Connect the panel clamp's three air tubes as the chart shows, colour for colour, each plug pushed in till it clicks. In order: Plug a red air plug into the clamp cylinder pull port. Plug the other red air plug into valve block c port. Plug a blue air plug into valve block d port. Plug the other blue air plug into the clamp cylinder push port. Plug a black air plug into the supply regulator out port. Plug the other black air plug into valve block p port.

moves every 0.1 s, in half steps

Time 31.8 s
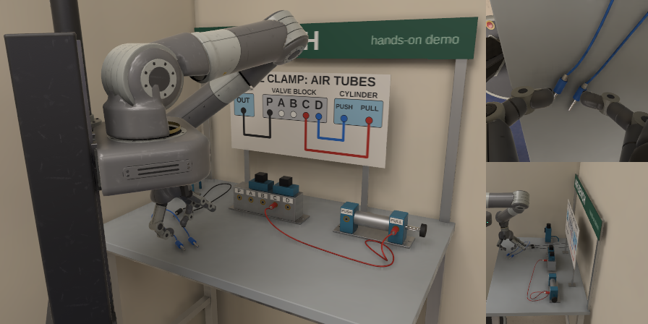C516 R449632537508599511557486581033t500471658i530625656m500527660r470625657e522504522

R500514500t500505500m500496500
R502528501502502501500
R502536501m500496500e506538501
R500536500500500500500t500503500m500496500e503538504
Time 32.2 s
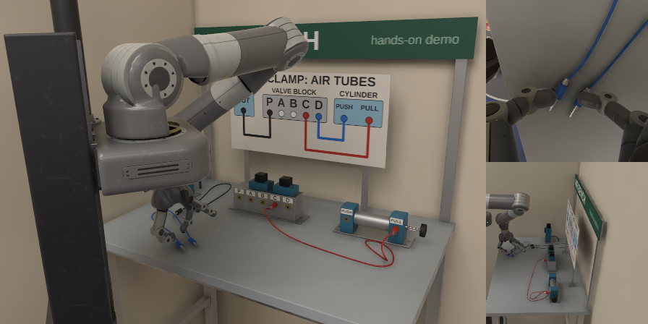C516 R449637537508599512557486581026t500475658i530625656m500524660r470625657e522509523

R499532497t500503500m500496500e501536503
R500526500m500496501e498524504
R503516499t500503500m500496501e499512502
Rt500504500m500495500e504506497
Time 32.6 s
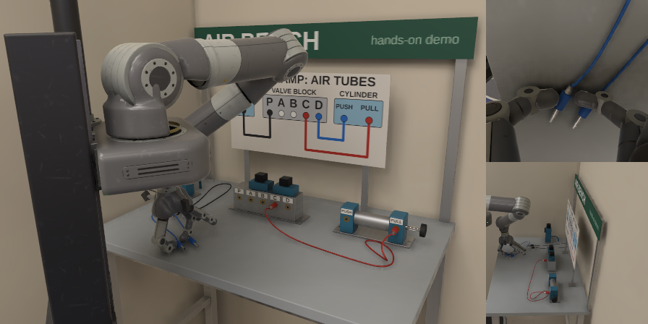C516 R449643537508599511557486581018t500478657i530625656m500520660r470625657e522514524

Rm500495500
Rt500503501m500495500
Rt500498500m500499499
Rt500504497i500496503m500490494r500497503
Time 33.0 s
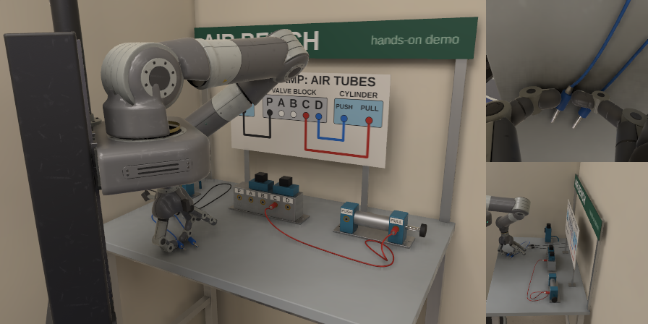C516 R449643537508599511557486581012t500480658i530625656m500516661r470625657e522514523

R500494500t500510494i500493506m500481488r500493506
R500484500t500515492i500493506m500476485r500493506
R500476500i500492506m500480487r500492506
R500474500t500516492i500492506m500478487r500492506
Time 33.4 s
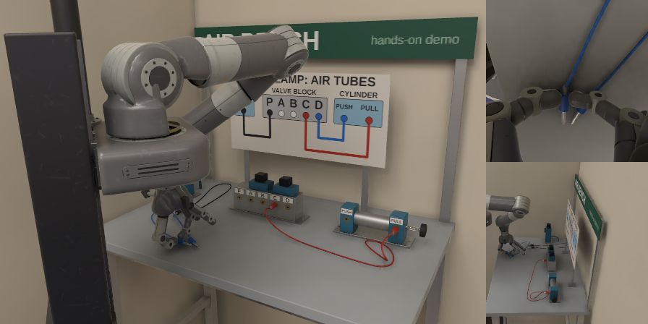C516 R449640537508599512557486581007t500481657i530618663m500512658r470618663e522511523

R500484500t500516491i500492506m500477485r500492506
Rt500516491i500492505m500476485r500492505
Rt500516491i500492505m500475484r500492505
Ri500492505r500492505
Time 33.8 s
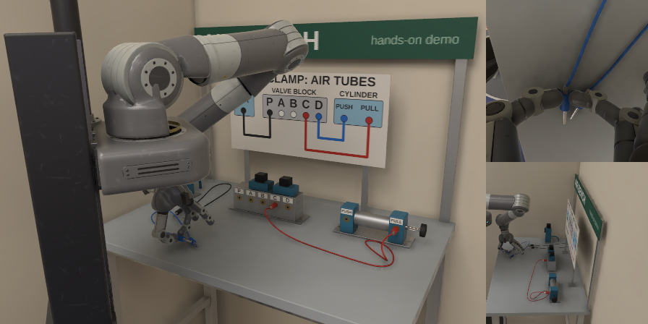C516 R449638537508599512557486581006t500483657i530608670m500513660r470608670e522509523

R500496500t500516490i500492505r500492505
R506484501503496499500i500492504m500475483r500493504
R516474503505488498500e514478480
R530476508508478497500
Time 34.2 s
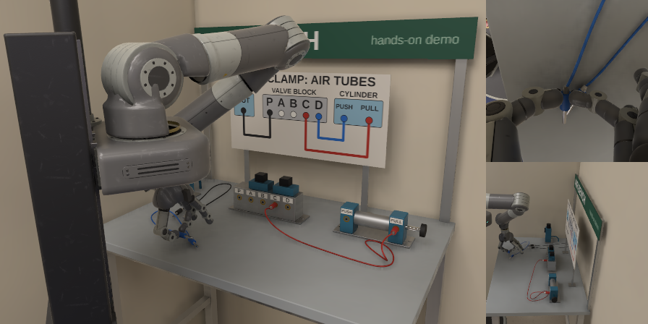C516 R451635538508599514553484583006t500483658i530598675m500513660r470600675e523506521

R546482511511470496500i500496501r500498501
R556490514515462496500
R559494516517458497500e548482428
R562496515517458497500e550482420
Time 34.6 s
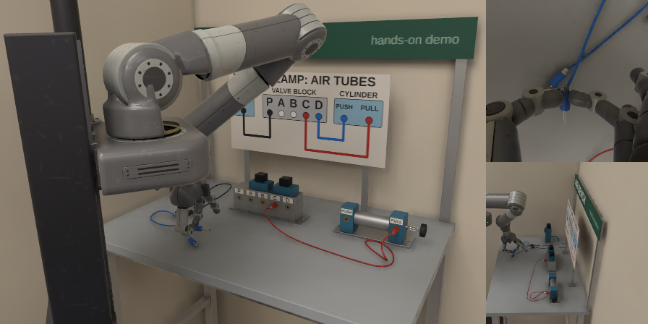C516 R462632541505596526528474592006t500483658i530594676m500513660r470598675e532501509

R565496516519458498500e537466424
R566496515518456500500e528458425
R567494513516456499500e528460420
R571492510516458499500
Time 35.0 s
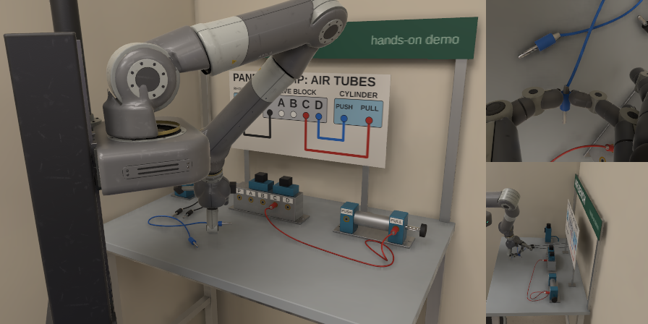C516 R476631545496592538496461592006t500483658i530594676m500513660r470598675e539492493

R571492510516460499500
R570492512517460502500
R568494511516458503500
R568498511517458506500
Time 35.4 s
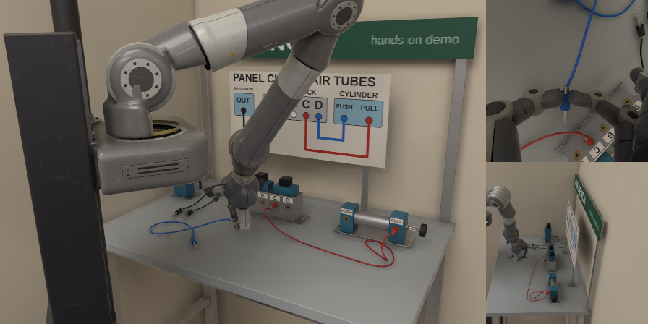C516 R491629548482587546468451581006t500483658i530594676m500513660r470598675e542487477

R568502511516458508500
R565504512515458510500
R564506515514458511500
R565508518514458513500e518560464
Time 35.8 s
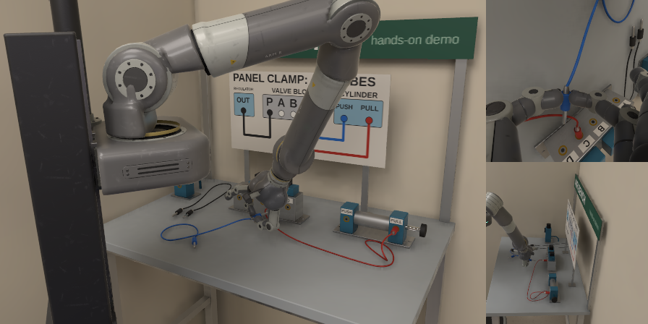C516 R505630550461580546447439560006t500483658i530594676m500513660r470598675e547494463

R564510520514460513500e514566489
R557508525510466512500e510562512
R547508527506474510500
R533504527503484508500
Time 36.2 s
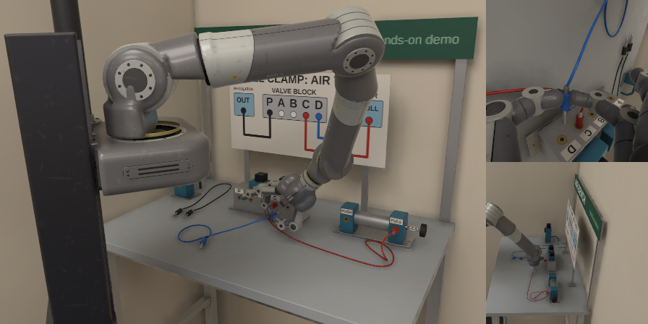C516 R517631555443572539440431539006t500483658i530594676m500513660r470598675e549507463

R524502525502492505500
R511500514
R503500504
hold
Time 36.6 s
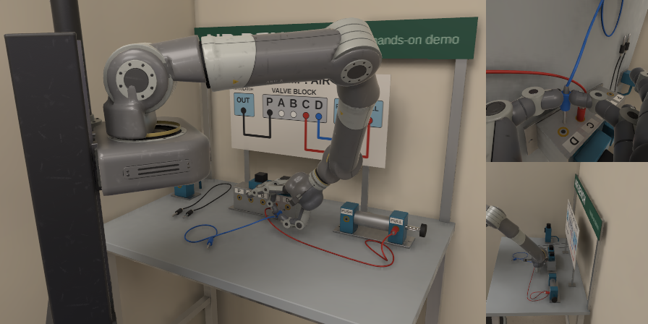C516 R520632558439570537440429537006t500483658i530594676m500513660r470598675e549511467

hold
Rm500474482r500514492
Rr500516491
Rr500515490
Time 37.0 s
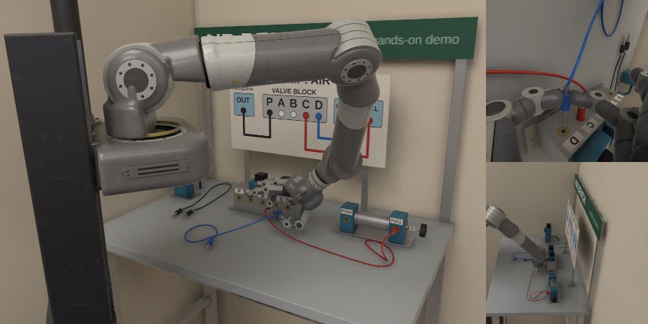C516 R520632558440570538440429537006t500483658i530594676m500513660r470611668e549510466

Rr500511492
Rr500506495
Rr500506495
Rr500506495
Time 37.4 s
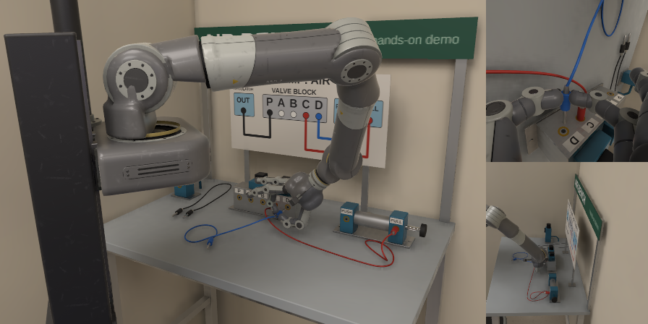C516 R520632558440570538440429537006t500483658i530594676m500513660r470618663e549510466

Rr500509492
hold
hold
R507500512498498499500
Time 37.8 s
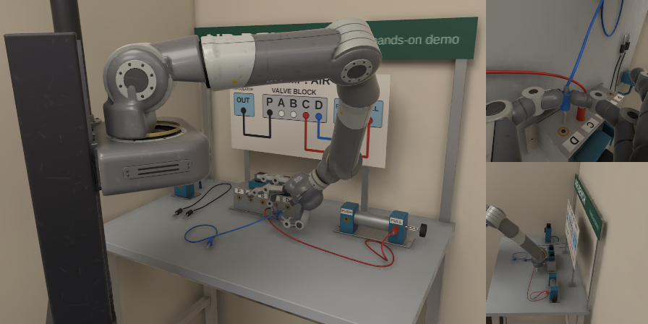C516 R521632558440570537440429537006t500483658i530594676m500513660r470626656e549510466

R515500525
R515500528497500501500
R514500522
R511498519
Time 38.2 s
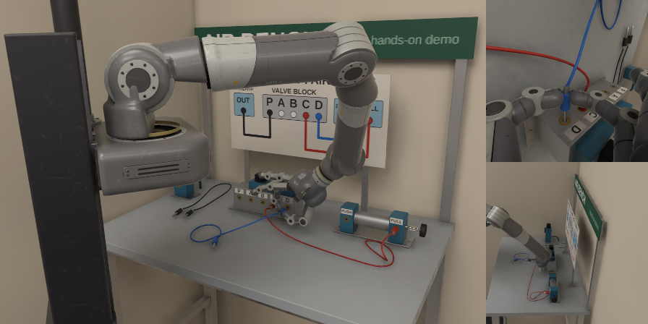C516 R524632564439571536440429538006t500483658i530594676m500513660r470626655e548512472

R510498520
R514500522
R515498525
R514498522506506496500
